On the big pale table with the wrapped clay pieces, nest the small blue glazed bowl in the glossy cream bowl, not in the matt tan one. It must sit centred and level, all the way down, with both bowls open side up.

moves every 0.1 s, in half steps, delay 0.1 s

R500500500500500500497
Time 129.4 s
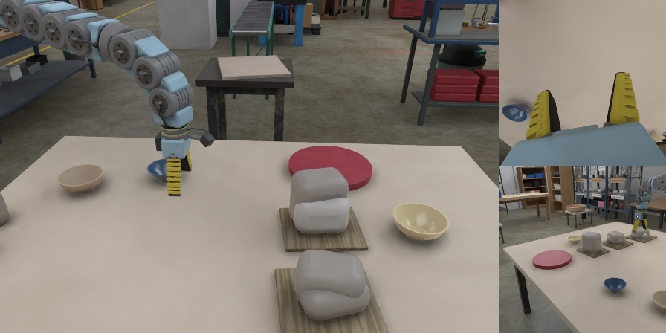C529 R454629460500600500492500400092e406545484

R497504505
R493506513502502500500e476544507
R487510522504502499500e471546504
R487508522505504497494e471542504
R478518538507506497500e464550515
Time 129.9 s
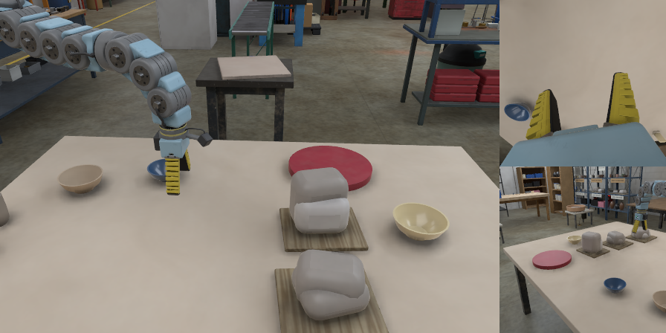C529 R452631464501600502491502400084e401554486

R472522549509506498500e460558529
R463528562513508498492e456558538
R462530570513510496500e456554546
R458532577515510495492
R458530579515510495500
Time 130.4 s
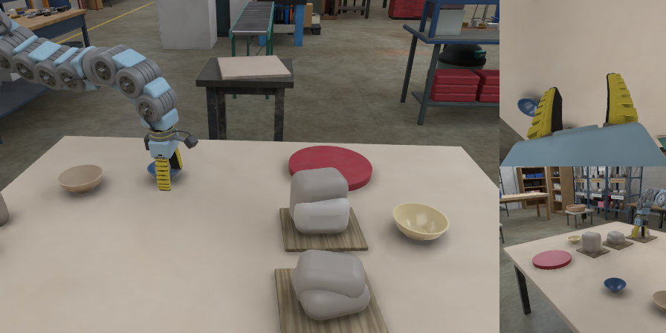C529 R442637481505599513483513402070e388571499

R456532579515512497492
R455534581515512497500
R454536587517512497492e461524582
R454536587517512497500
R456532589517512495491
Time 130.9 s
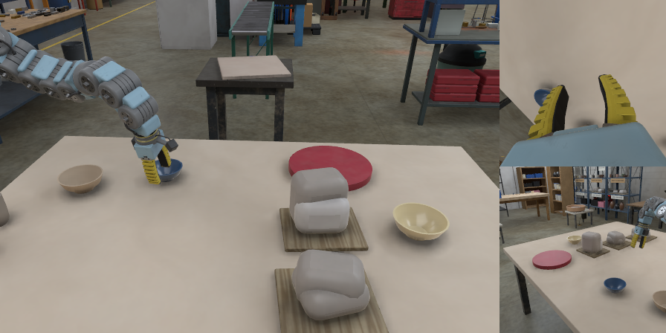C529 R430646503512596526473528408056e376582520

R451536590515512495500
R453536582515512495489
R456538587519512496500
R457538585519514496497
R457538585515512497500
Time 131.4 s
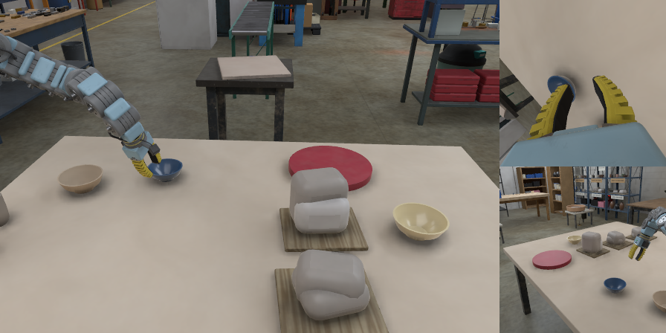C529 R417656528520590539464544418038e362591540

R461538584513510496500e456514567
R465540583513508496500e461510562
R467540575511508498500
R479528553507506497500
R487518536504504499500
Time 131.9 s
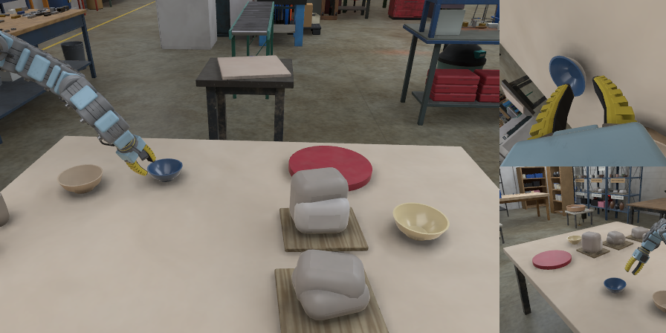C529 R408667548526584547459554426038e352594556

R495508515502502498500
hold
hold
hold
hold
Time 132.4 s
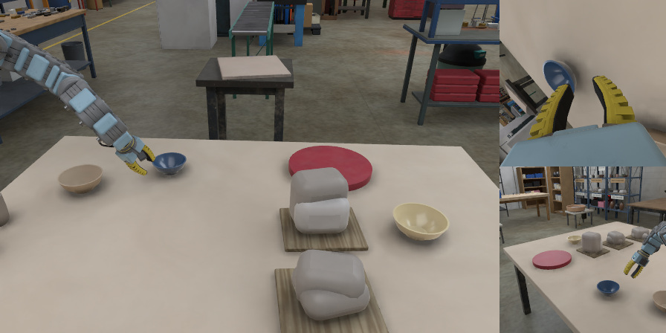C529 R407667550527584548459555427038e350595557

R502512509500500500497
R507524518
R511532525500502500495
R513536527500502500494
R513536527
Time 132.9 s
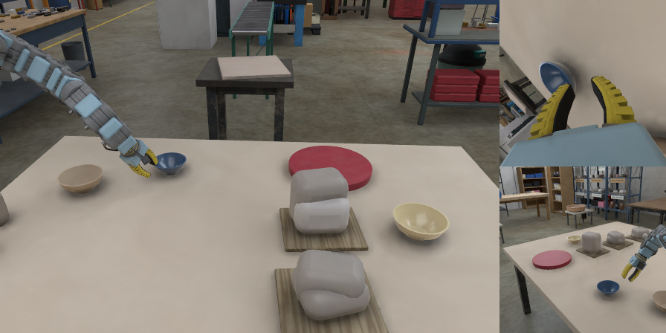C529 R409675556527584548458555428032e351598557

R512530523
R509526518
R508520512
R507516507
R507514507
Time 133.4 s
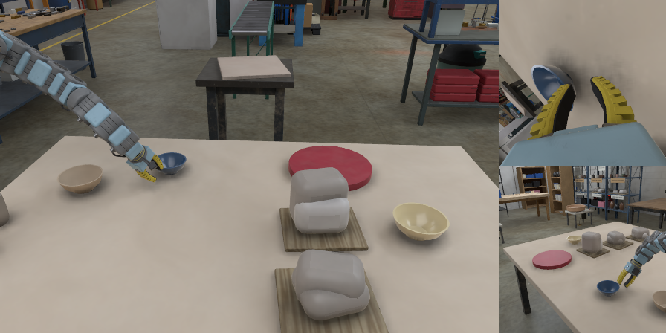C529 R412682561527584548458555428032e351601557

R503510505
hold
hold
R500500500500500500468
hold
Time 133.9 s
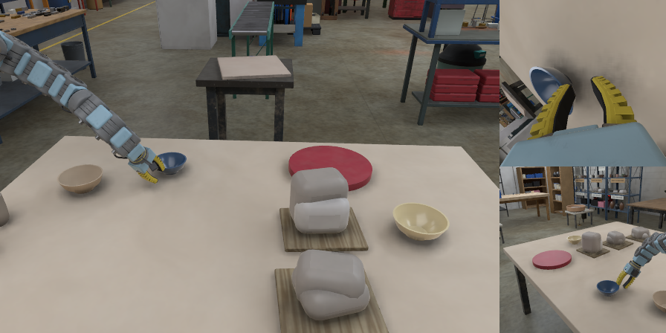C529 R412683561528583548458555428028e351602557

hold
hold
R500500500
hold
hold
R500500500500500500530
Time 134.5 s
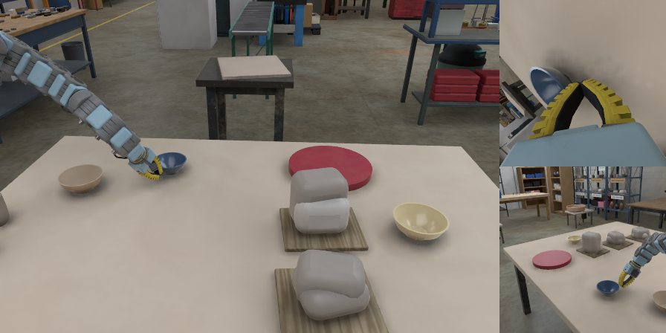C529 R412683561528583548458555428000e351602557

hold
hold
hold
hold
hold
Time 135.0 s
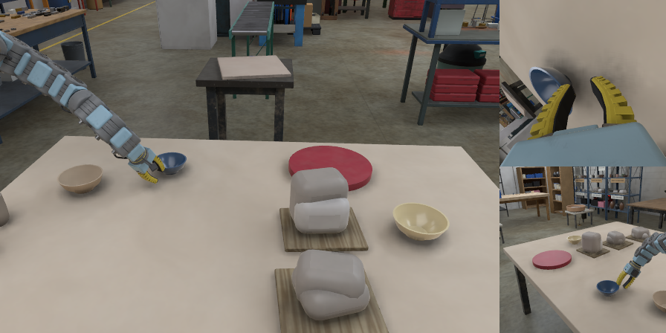C529 R412683561527583548458555428031e351602557

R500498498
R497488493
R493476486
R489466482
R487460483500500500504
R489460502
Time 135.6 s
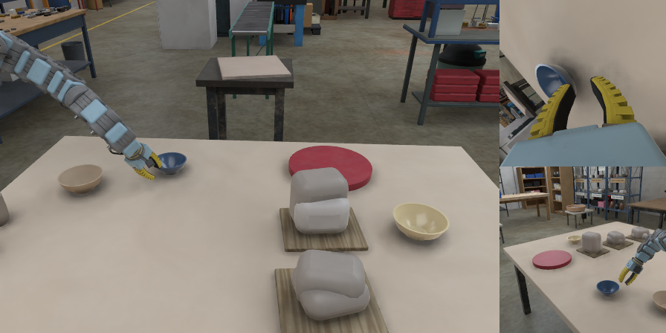C529 R410675557528583547458555428034e350598559

R493466525500498502503
R498476532
R498488528
R498496518e502488513
R498498508
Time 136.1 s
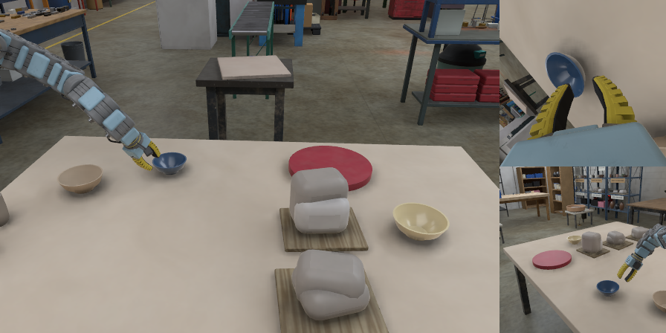C529 R409669563527584547458555427038e349593564

hold
hold
hold
R504514509500500500496
R509528516
R514538521
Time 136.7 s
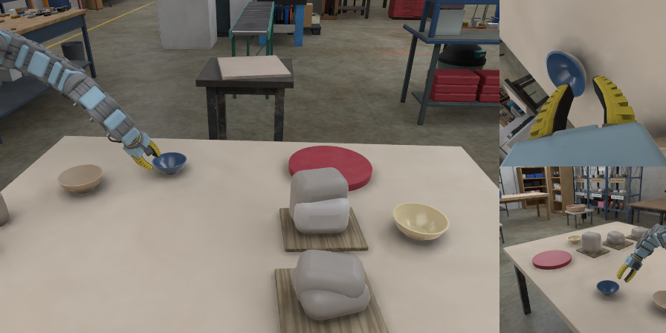C529 R409672565527584548458555427036e350595564

R516540522500502498495
R510534522
R507526514
R508522512
R508518510
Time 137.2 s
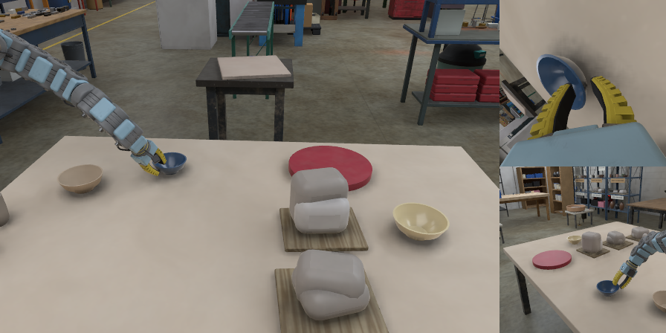C529 R413681570527584548458555428031e351600562

R505510503
hold
hold
R500500502500500500468
hold
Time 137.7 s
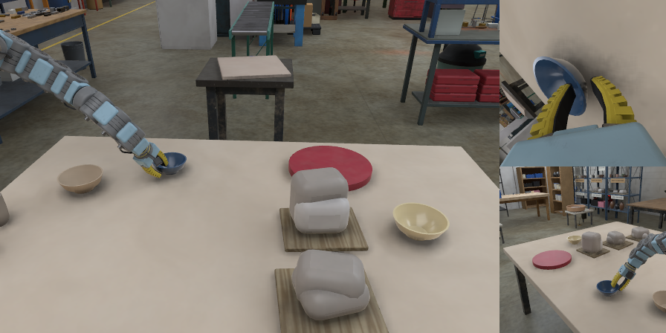C529 R414683571528583548458555428031e351600562

R500500500
hold
hold
hold
R500486500
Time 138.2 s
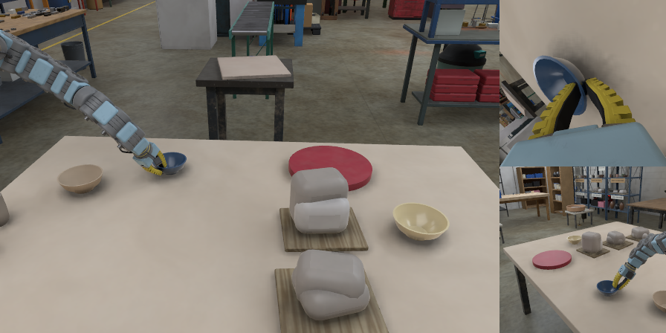C529 R413683571527583548458555428010e351600562

R502468498
R509456494500504500500
R517448487500510500500
R525440474500518502500
R538432461499526504500e511476498
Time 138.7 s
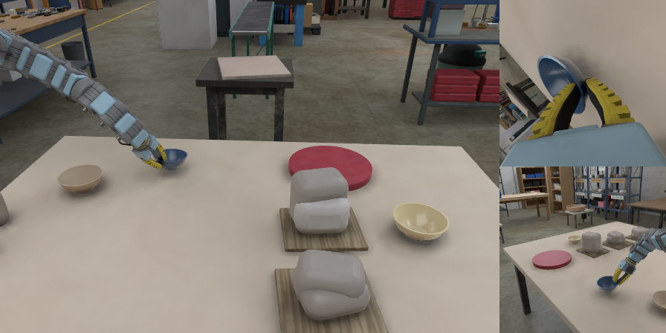C529 R415672569529584546454554430009e352593566

R548428454499530504500e510484492
R550424453497530504500e514482491
R550424453499530504500e520476490
R551426451500532502500e523478486
R553426447500532502500e530474484
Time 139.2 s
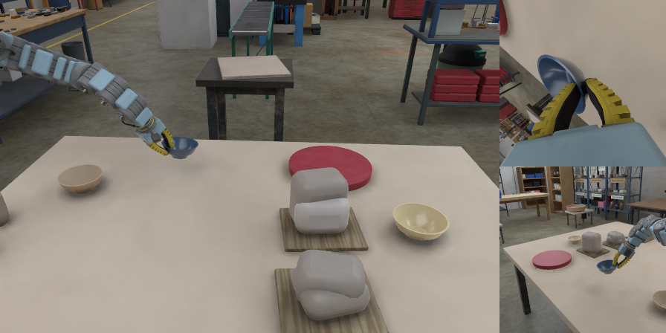C529 R428652556537586535434551445009e356587563

R553430447499532504500
R556436442499532504500
R559442438498530502500
R560450436498528502500
R562456435500528502500
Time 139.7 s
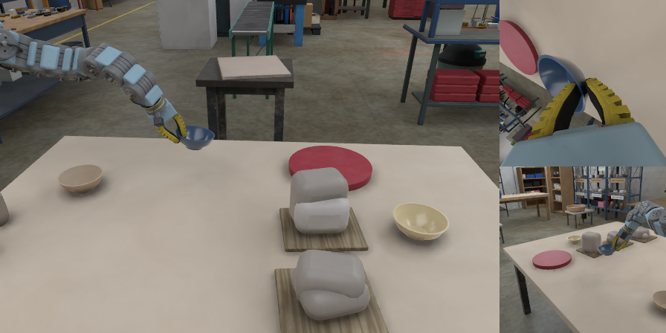C529 R443634540542588521419547466009e369578556

R562462433500532502500
R563464431498534502500
R562470435500532502500
R565470431500532502500
R565476431498530500500
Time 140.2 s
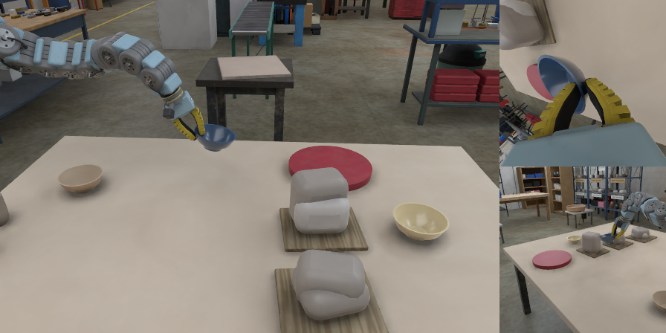C529 R461625522542590506410543492009e384571540

R564480433498528500500
R557484438500526500500
R554486442500524500500
R545490450500518500500e538478442
R534490464500512498500e530484461
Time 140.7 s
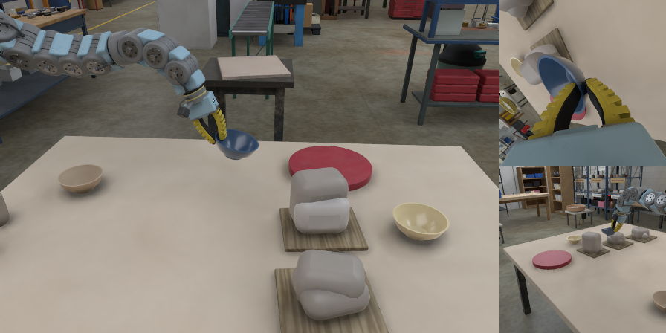C529 R478621504540591493410540515009e397563520

R518496483500508498500
hold
hold
R500500500500500500500
hold
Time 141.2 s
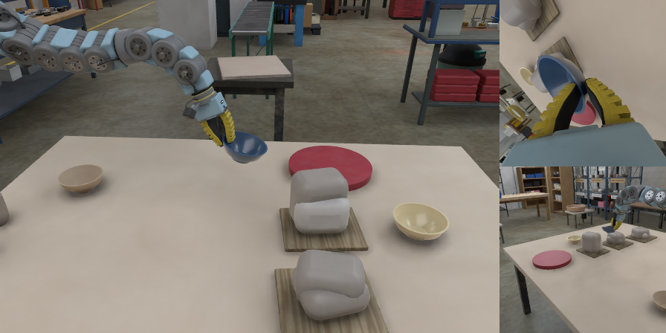C529 R481621500540591491411541519009e399561517

hold
hold
hold
B505500500
B512500500
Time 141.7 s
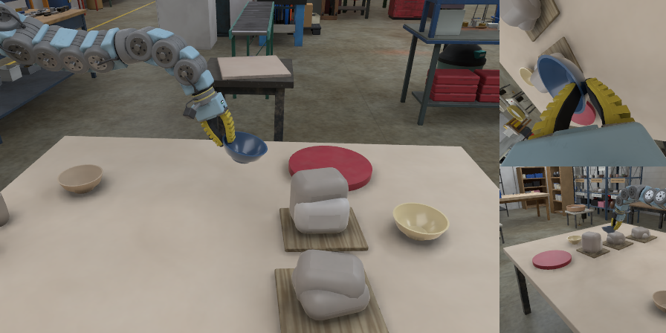C529 R482621500540591491411540519009e400561517

B520500500
B528500500
B535500500
B542500500
B548500500
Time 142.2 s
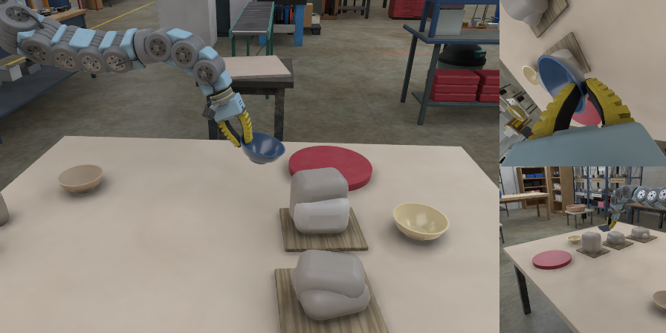C529 R499621499540591491411541519009e417561516

B553500500
B558500500
B562500501
B565500501
B567500500
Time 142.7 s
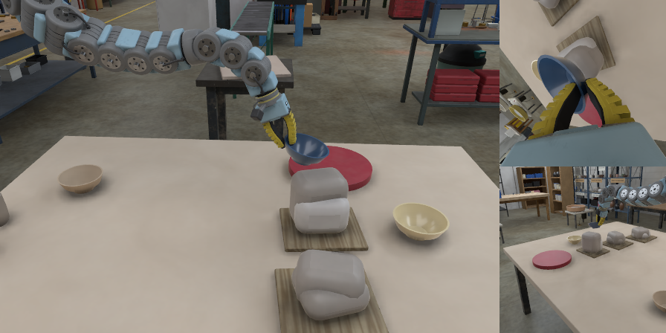C529 R532621497540591492411541519009e450561514

B568500500
B569500500
B568500500
B566500500
B564500500
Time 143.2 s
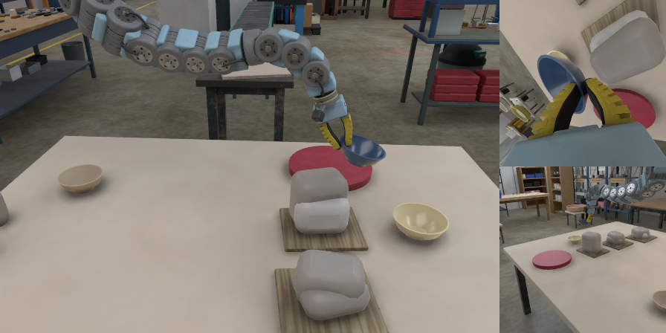C529 R570621494540591491411541519009e488561511

B562500500
B557500501
B552500501
B547499500
B541499500
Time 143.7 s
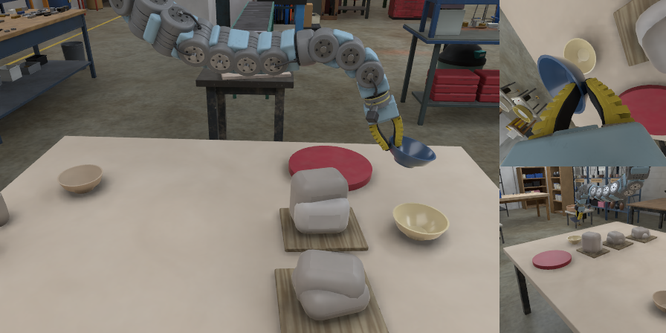C529 R601620492540591492411541519009e519561508

B534500500
B527500500
B519500500
B510500500
hold
